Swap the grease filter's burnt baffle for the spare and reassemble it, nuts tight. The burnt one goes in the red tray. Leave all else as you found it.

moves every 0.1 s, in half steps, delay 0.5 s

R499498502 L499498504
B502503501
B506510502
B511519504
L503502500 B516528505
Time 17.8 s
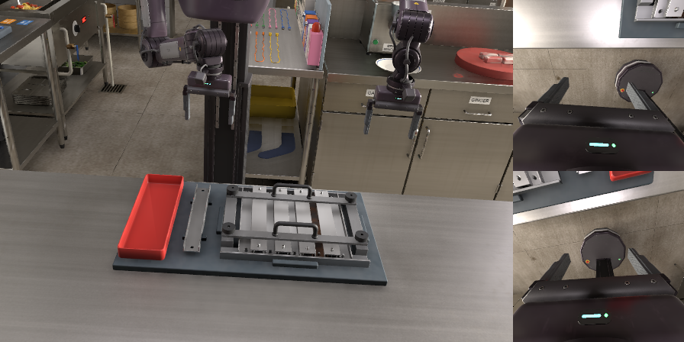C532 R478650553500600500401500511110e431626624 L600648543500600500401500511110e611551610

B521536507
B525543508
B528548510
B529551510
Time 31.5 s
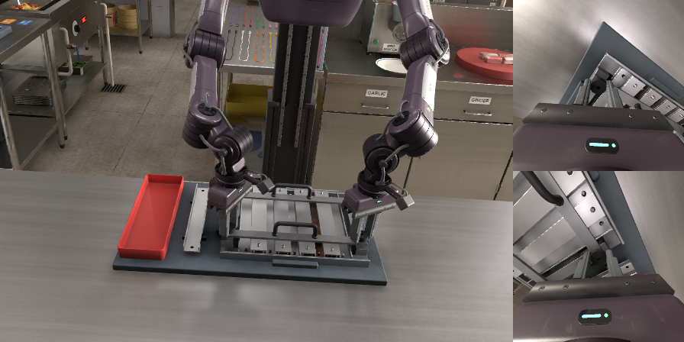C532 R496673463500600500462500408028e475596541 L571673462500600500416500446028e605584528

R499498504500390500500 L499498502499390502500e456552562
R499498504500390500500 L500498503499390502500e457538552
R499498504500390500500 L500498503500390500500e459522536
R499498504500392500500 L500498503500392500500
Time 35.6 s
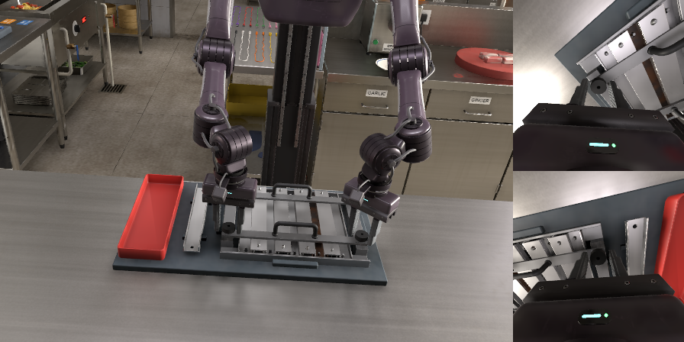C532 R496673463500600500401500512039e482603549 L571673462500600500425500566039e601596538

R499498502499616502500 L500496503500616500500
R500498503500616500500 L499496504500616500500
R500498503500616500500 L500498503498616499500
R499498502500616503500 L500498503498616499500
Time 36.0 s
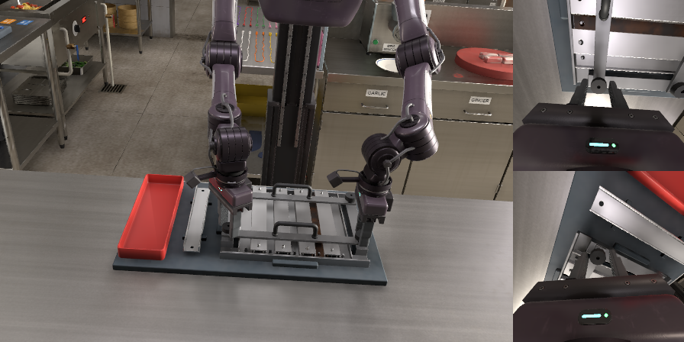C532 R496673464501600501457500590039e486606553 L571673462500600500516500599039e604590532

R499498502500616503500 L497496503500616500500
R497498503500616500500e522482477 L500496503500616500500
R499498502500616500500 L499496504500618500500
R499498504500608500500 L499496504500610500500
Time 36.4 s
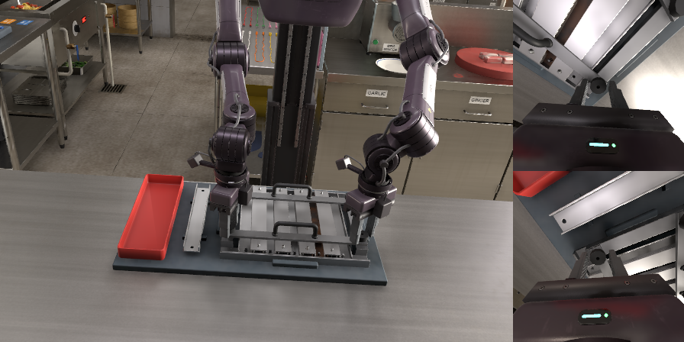C532 R496673464501600500534499594039e491605553 L571673462500600500581500559039e605584528

R500496503500566503500 L499498504500568500500
R499498504500522503500 L502498504500522500500
hold
R499498504 L499496504
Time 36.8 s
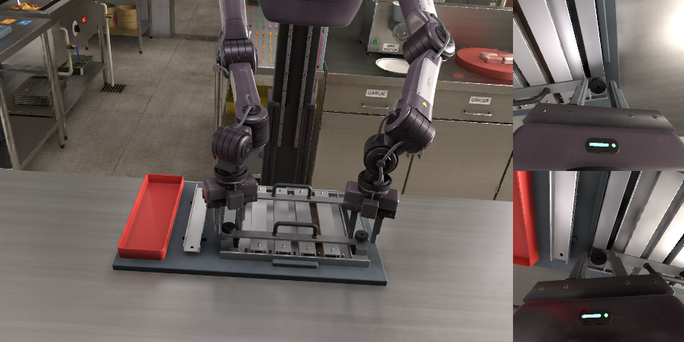C532 R496673463501600500598499522039e496603550 L572673462500600500593500463039e605580525

hold
hold
R499498502500492500461 L499498504500494500461
R499498502500480500500 L498498506500480500500
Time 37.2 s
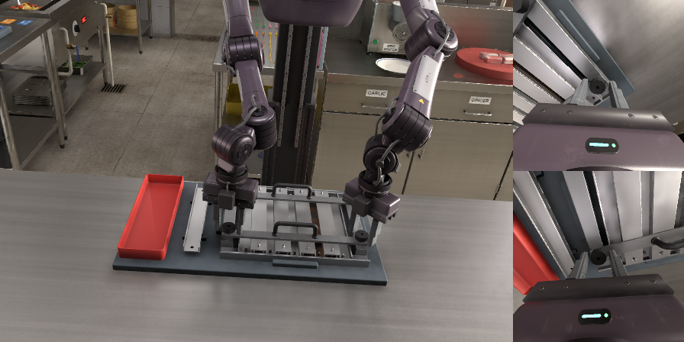C532 R496673463500600500598500480039e499600547 L572673462500600500570500429039e605578524

R499498502500442500500 L498498506500440500500
R497498503500402500500 L499498504500402500500
R499498504500386497500e470518517 L499498504500386500500
R499498504501382498500 L499498504500384500500
R499498504500382500500 L499498504499384502500
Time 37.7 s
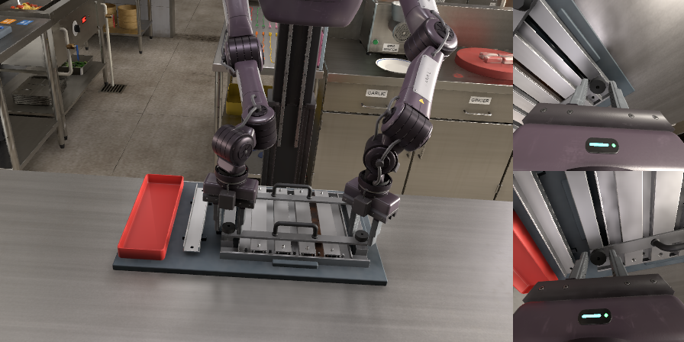C532 R496673463500600500599500485039e499600547 L572673462500600500573500432039e605578524

R499498504500382500500 L499498504499382502500
R499498504500382500500 L499498504500382500500
R499498504500382500500 L499498504500382500500e487518513
R497498503500382500500 L499498504500384500500
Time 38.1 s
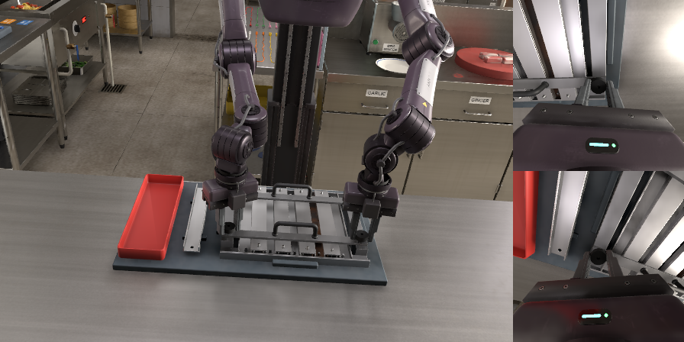C532 R496673463500600500584500554029e495603550 L571673462500600500600500498028e605581525

R497498503500384500500 L500498503500384500500
R497498503500384500500 L500498503499382502500
R499498502500382500500 L500498503499382502500
R499498502500382500500 L500498503499382502500
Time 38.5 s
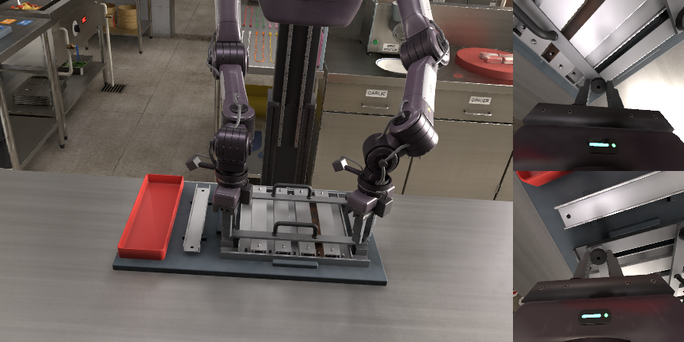C532 R496673463500600500510500599029e490606553 L571673462500600500564500577028e605585528

R499498502500382500500e476480467 L500498503499384502500
R499498502500382500500 L500498503499384502500
R499498502500382500500 L500498503500382500500
R499498502500384500500 L500498503500382500500
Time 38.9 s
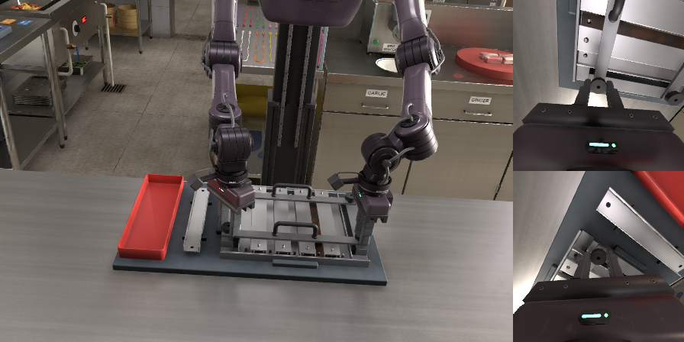C532 R496673463500600500428500570029e486606553 L571673462500600500480500598028e603590532

R500498503500384500500 L502498501500384500500
R500498503500382500500 L502498501500384500500
R500498503500382500500 L502498501499384502500
R500498503500384500500 L502498501499384502500
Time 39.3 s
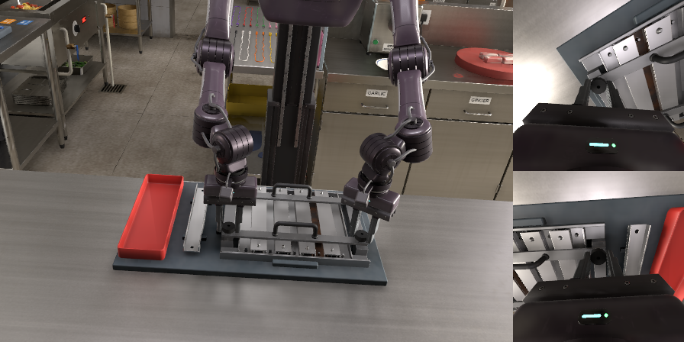C532 R496673463500600500400500498029e481603549 L571673462500600500417500555028e601596537

R500498503500384500500 L502498501500384500500
R500498503500382500500 L502498501500384500500
R500498503500384500500 L503498503499384502500
R500498503500384500500 L503498503499384502500
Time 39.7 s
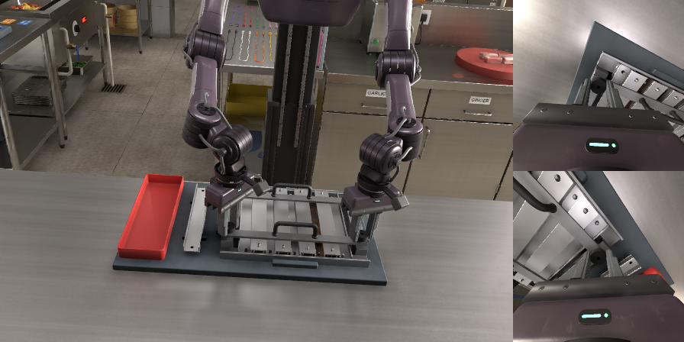C532 R496673463500600500439500421029e476598542 L571673462500600500405500469028e596602544

R500498503500384500500 L503498503500384500500
R499498504500384500500 L503498503500382500500
R499498504500384500500 L503498503500382500500
R499498504500382500500 L503498503500384500500
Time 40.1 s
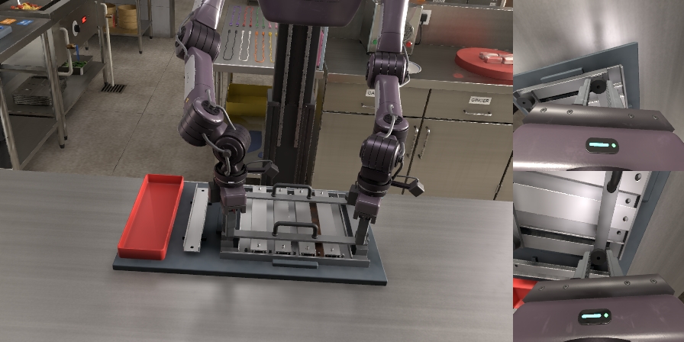C532 R496673463500600500535500406029e472591536 L571673462500600500476500403028e592605549

R499498504500382500500 L503498503500384500500e480486483
R499498504500384500500 L503498503500384500500
R499498504498392499500 L502498504500392500500
R499498504500432500500 L502498504500432500500
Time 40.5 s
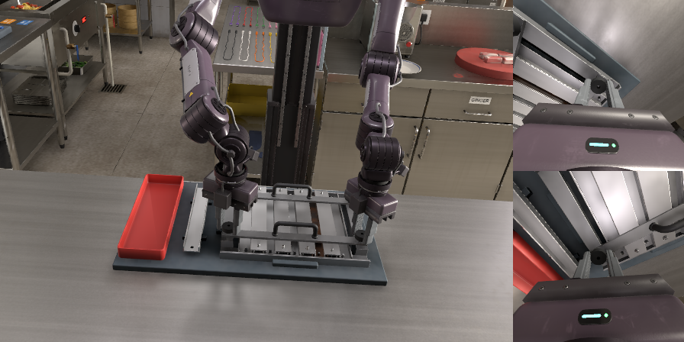C532 R496673463500600500595500468029e470586532 L571673462500600500561500421028e587605551

hold
R499498504500498500500 L502498504500498500500
hold
hold
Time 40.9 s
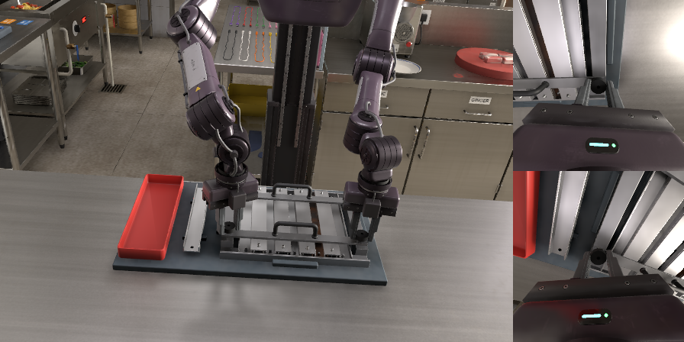C532 R496673463500600500584500554029e469581529 L571673462500600500600500497028e583603549

R499498504500500500500
hold
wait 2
R499498504500508500510 L502498504500508500511
R499498504500522500500 L502498504500522500500
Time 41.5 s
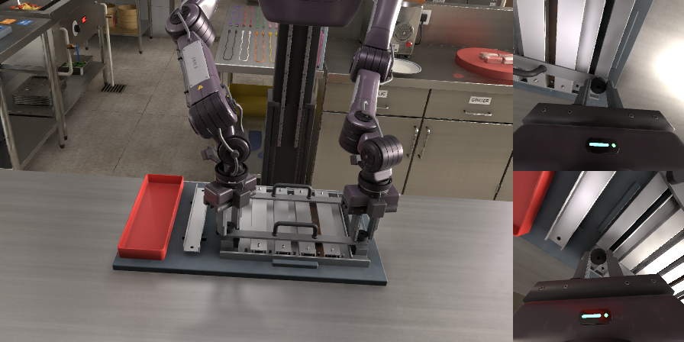C532 R496673463500600500572500569029e468580529 L571673462500600500599500517028e580602548

R499498504500562500500 L502498504500560500500
R499498504500600500500 L500498503500600500500
R499498504500616500500 L500498503500616500500
R503496503500618500500 L500496503500618500500
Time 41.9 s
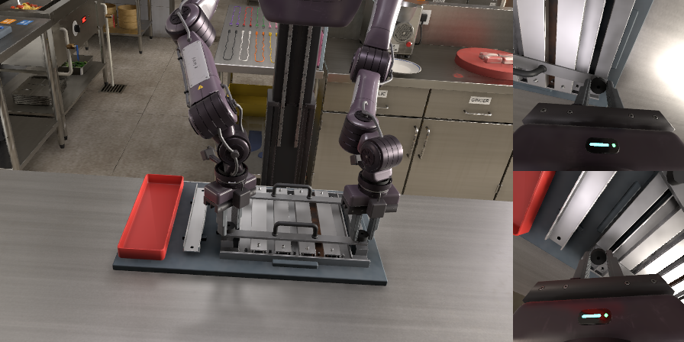C532 R496673463500600500572500570029e468580529 L571673462500600500599500517028e580602548

R503496503500618500500 L500498503500618500500
R502498504500618500500 L502500501499616502500
R502498504499618502500 L500498503499616502500
R502498504499618502500 L500498503500616500500
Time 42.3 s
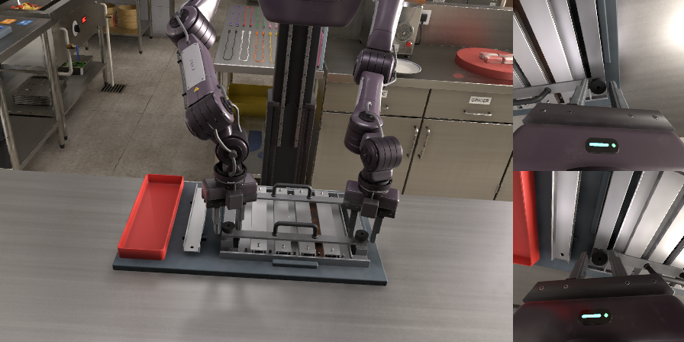C532 R496673463500600500594500533039e468582530 L571673462500600500597500474039e583603549

R502498504500616500500e517520514 L500498503500616500500
R500498503500616500500 L502498501500616500500
R500498503500616500500 L500498503500616500500e522486474
R502496501500618500500 L500498503502616501500
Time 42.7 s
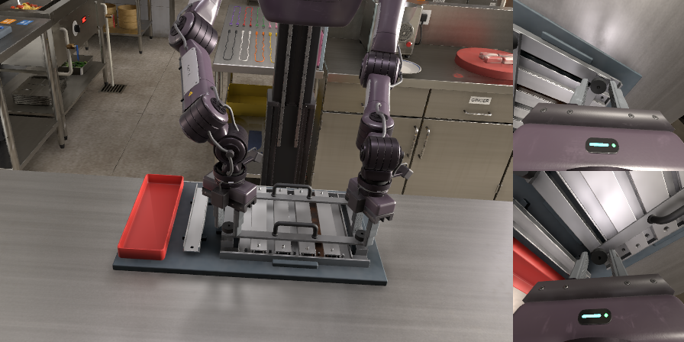C532 R496673463500600500578500437039e469585532 L571673462500600500529500404039e588605551

R502498504500618500500 L502498504502616501500
R502498504500616500500 L500498503500616500500
R500498503500616500500 L500498503500616500500
R500496503500616500500 L500498503502616501500
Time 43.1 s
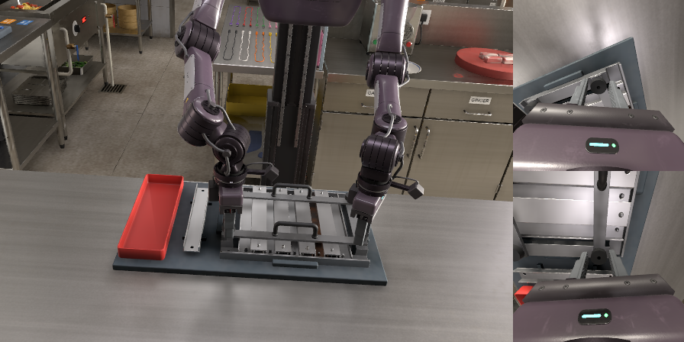C532 R496673464500600500511500401039e472591536 L571673462501600500453500412039e591605550

R500498503499616502500 L500498503502616501500
R500498503499616502500 L500496503500616500500
R500498503500616500500 L500496503500616500500
R500498503500616500500 L500498503500616500500
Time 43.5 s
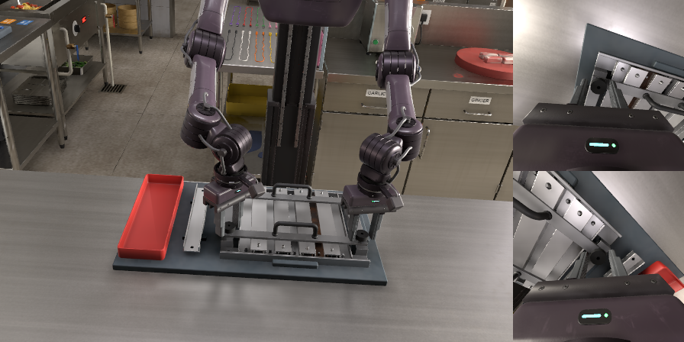C532 R496673463501600500421501438039e475597542 L571673462501600500400501493039e596602545

R502498501500616500500 L499498504500616500500
R500498503499616502500 L500498503500616500500
R500498503499616502500 L500496503500616500500
R499498502500616500500 L500496503500616500500
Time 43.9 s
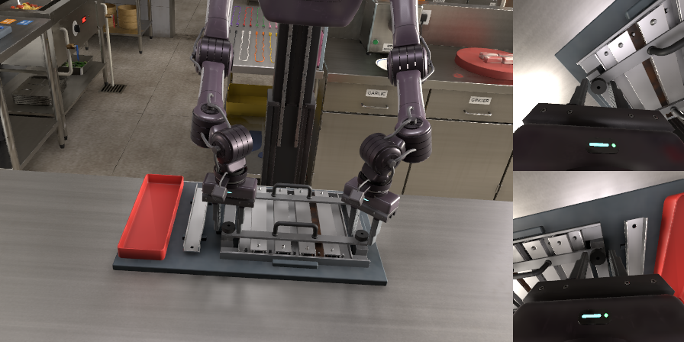C532 R496673463500600500403500523039e481603548 L571673462500600500433500574039e600596538

R499496502500616500500 L499498504500616500500
R499498502500616503500 L497496503500618500500
R500498503500616503500 L500496503500616500500
R500498503499616502500e517490486 L500498503499616502500
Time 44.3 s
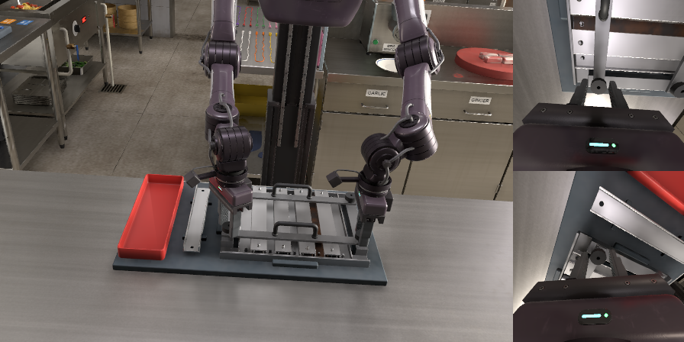C532 R496673463501600500448500585039e486605553 L571673462500600500505500600039e603590532

R499498502500616500500 L499498504499618502500
R499498502500616500500 L499496504500618500500
R499498504499616502500 L499496504500616500500
R499498504499608502500e522480477 L499498504500608500500
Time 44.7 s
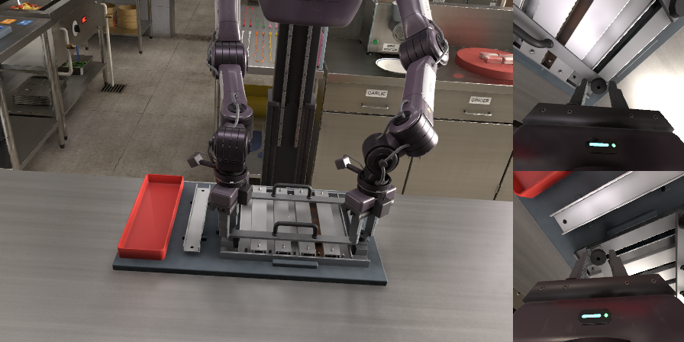C532 R496673463500600501544499590039e490606553 L571673462500600500587500549039e604585528

R499498504502566501500 L499498504500568500500
R499498502502522501500
R499498502500502500500
R499498504
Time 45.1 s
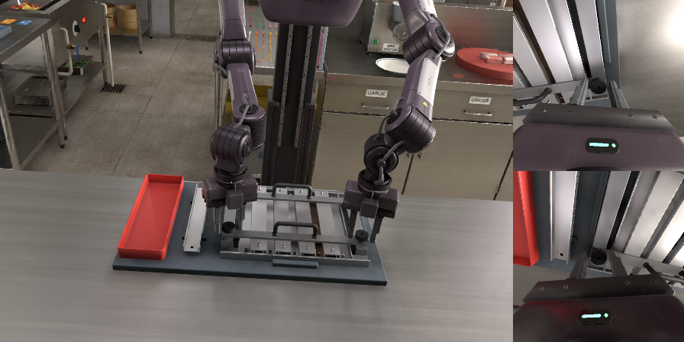C532 R496673463501600500598499521039e494603551 L571673462500600500593500463039e605580525

hold
R499498504500498500461 L502496504500498500461
R499498504500492500500 L502496504498494499500
R500498503500480500500 L500498503498480499500
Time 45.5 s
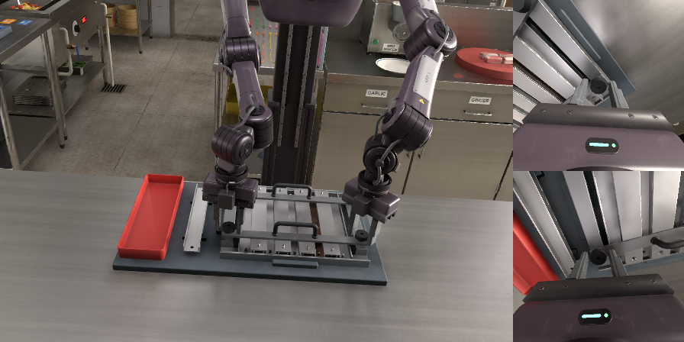C532 R496673463500600500598500480039e497601548 L571673462500600500570500429039e605578524

R499498502500442500500 L499498504500442500500
R499498502500404500500 L499498504500404500500
R500498503498386499500 L501498506500386500500
R500498503498382499500 L499498504499382502500
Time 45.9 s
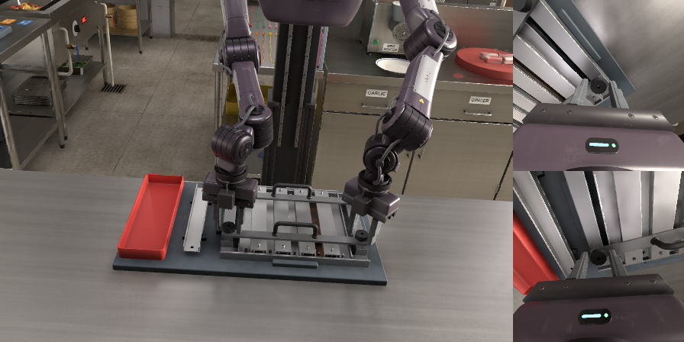C532 R496673463500600500598500482039e497601548 L571673462500600500571500430039e605578524

R499498504500382500500 L499498504500382500500
R499498504500382500500 L499498504500382500500
R500498503500384500500 L499498504500384500500e489522514
R500498503500384500500 L499498504499384502500
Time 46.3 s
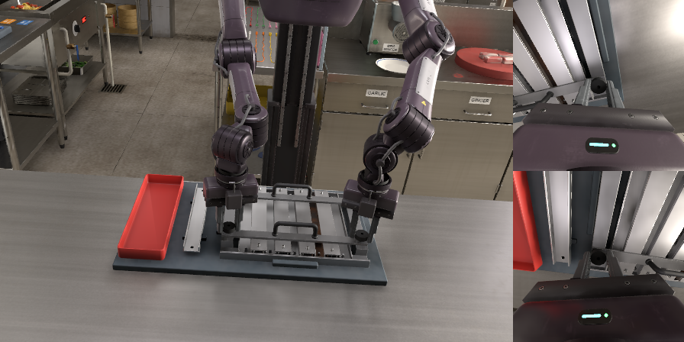C532 R496673463500600500594500534029e495603550 L571673462500600500597500475029e605580525

R500498503500384500500 L499496504499382502500
R500498503500384500500 L499496504499382502500
R499498504500384500500e477488478 L497496503499384502500
R499498504500384500500 L499496502499384502500
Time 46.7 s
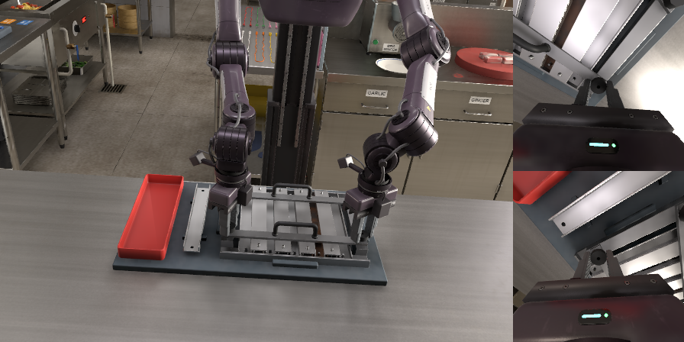C532 R496673463500600500531500595029e490605553 L571673462500600500580500561029e605584527

R499498504500384500500 L499496502499382502500
R499498504500384500500 L500496503499382502500
R499498504500382500500 L500496503499382502500
R499498504500382500500 L500496503500382500500
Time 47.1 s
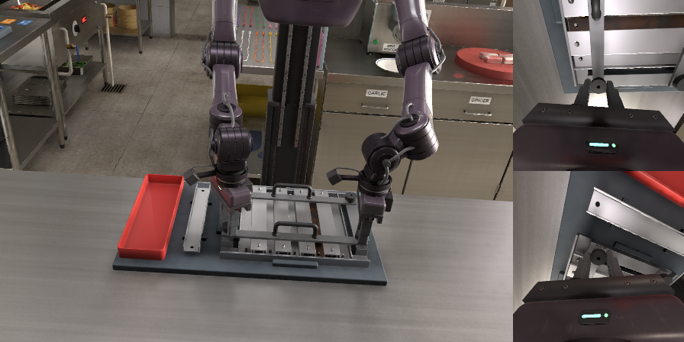C532 R496673463500600500445500584029e486606553 L571673462500600500502500600029e604589531

R499498504500384500500 L502496501500384500500
R499498504500384500500 L502496501499384502500
R499498504500384500500 L502496501500384500500
R499498504500384500500 L502496501500384500500
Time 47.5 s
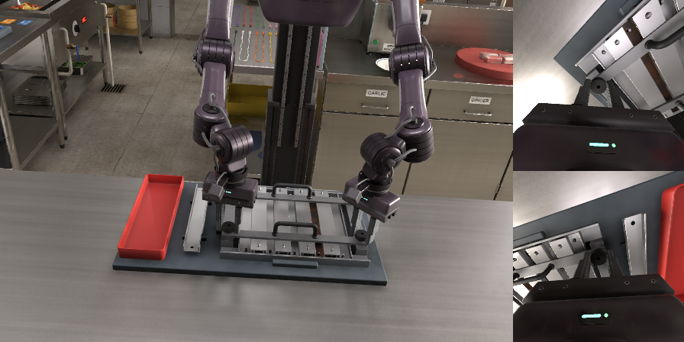C532 R496673463500600500402500521029e481603549 L571673462500600500431500572029e601595537

R499498504500384500500 L502496501498384499500
R499498504500384500500 L502496501500384500500
R499498504500382500500 L503496503500382500500
R499498504499382502500 L503496503500382500500
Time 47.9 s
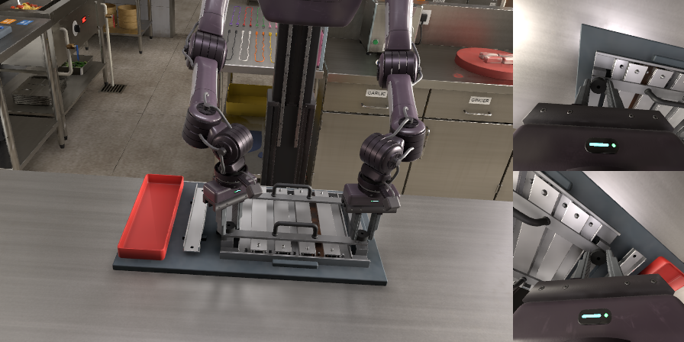C532 R496673463500600500430500428029e476598543 L571673462500600500402500480029e597601544

R499498504499384502500 L503496503500384500500
R499498504500384500500 L503496503500384500500
R499498504500384500500 L503496503500384500500
R499498504499384502500 L503496503500384500500e485492490
